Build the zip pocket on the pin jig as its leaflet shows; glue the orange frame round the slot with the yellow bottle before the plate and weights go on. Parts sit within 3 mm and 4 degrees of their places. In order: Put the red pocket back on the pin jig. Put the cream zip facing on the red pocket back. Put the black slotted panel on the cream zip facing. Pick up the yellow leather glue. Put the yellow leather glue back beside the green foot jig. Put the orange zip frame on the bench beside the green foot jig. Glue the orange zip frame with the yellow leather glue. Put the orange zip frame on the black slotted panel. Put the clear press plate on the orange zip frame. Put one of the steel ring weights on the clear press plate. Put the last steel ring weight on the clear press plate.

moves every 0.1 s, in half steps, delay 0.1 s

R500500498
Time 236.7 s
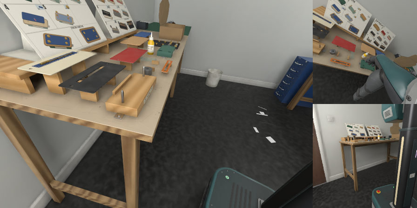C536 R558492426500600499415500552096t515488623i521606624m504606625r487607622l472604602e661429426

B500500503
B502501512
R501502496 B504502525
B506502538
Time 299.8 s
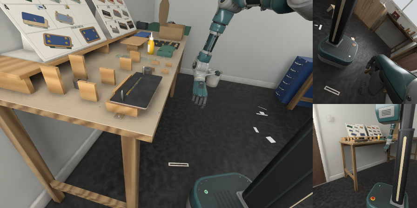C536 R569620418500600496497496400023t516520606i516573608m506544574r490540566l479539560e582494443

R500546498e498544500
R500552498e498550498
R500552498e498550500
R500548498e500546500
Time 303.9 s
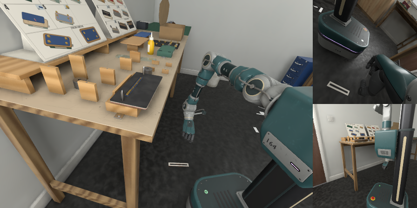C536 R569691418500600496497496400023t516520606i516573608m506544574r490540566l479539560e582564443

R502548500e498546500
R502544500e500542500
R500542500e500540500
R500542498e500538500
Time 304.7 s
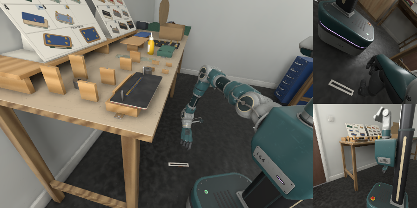C536 R569708418500600496497496400023t516520606i516573608m506544574r490540566l479539560e582582442

R500546500e500542500
R500546500e500542500
R500542500e500540500
R500540500e502538500
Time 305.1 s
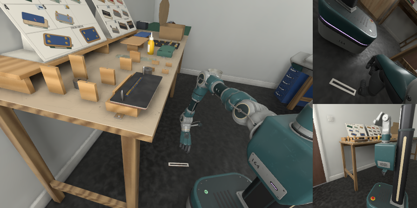C536 R569717418500600496497496400023t516520606i516573608m506544574r490540566l479539560e582591442

R500542500e502540500
R500546498e500542500
R500542498e500540500
R502542500e500540500
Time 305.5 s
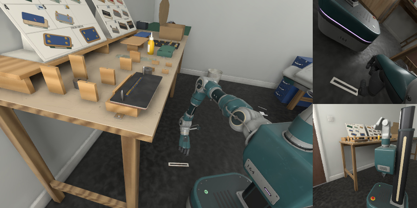C536 R569726418500600496497496400023t516520606i516573608m506544574r490540566l479539560e582600443

R502542500e500540500
R500540500e500538500
R500538500e500536500
R500536500e502534500
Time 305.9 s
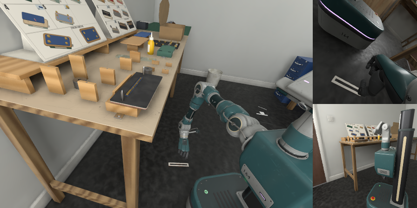C536 R570734418500600496497496400023t516520606i516573608m506544574r490540566l479539560e582608442

R500540500e500538500
R500540500e500536500
R500538500e500536500
R500536500e502534500
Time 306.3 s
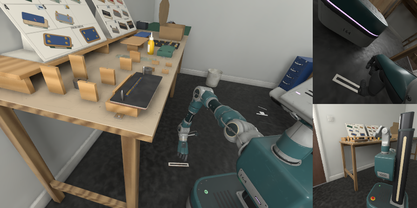C536 R570742418500600496497496400023t516520606i516573608m506544574r490540566l479539560e582616442

R500532500e504530501
R502522500e504520501
R500512500
hold
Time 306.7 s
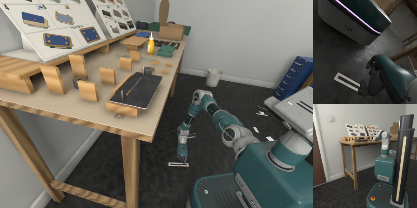C536 R570747418500600496497496400023t516520606i516573608m506544574r490540566l479539560e583622443

hold
hold
hold
R492510502
R480522504
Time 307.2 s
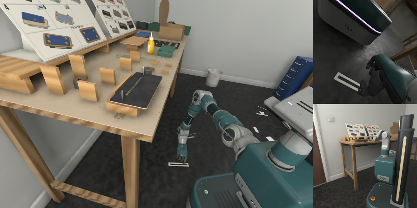C536 R569748418500600496497496400023t516520606i516573608m506544574r490540566l479539560e582622443

R465540508
R456554512502498500500
R454564514
R459564511
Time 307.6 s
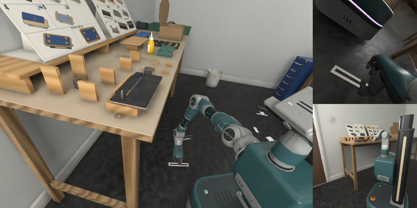C536 R562756420500600496498496400023t516520606i516573608m506544574r490540566l479539560e579630441

R473558508
R483550506
R491540504502498502500
R492532502
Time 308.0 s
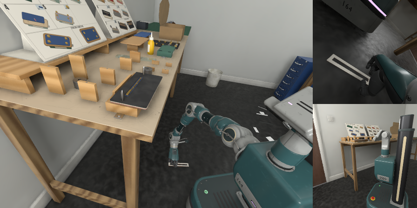C536 R557768422500600496498496400023t516520606i516573608m506544574r490540566l479539560e575643437

R496520501
R500508500500500500500
hold
R500500500
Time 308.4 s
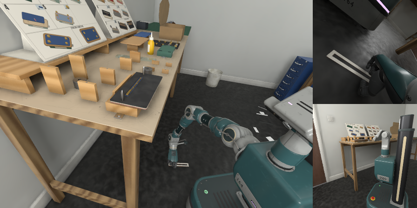C536 R556771422500600497499497400023t516520606i516573608m506544574r490540566l479539560e573648435

hold
R500504500
R500508500
R500510500
R500510500
R500510500
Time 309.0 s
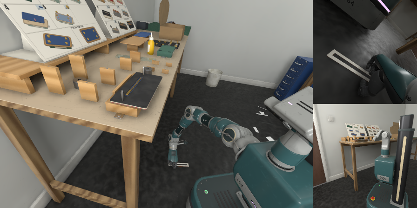C536 R556772422500600497499497400023t516520606i516573608m506544574r490540566l479539560e573649435

R500508500
R500500500t501500500
hold
hold
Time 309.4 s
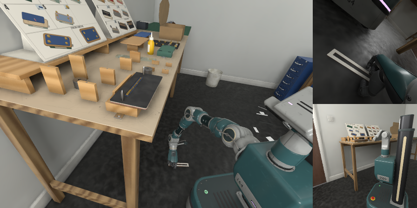C536 R556773422500600497499497400023t516520606i516573608m506544574r490540566l479539560e573649435

hold
Rt499500500
hold
Rt500501500i501498499
Rt501507501i501492500
Rt501508501i501494500
Rt500503499i500498499m500500499r500500499l500500499
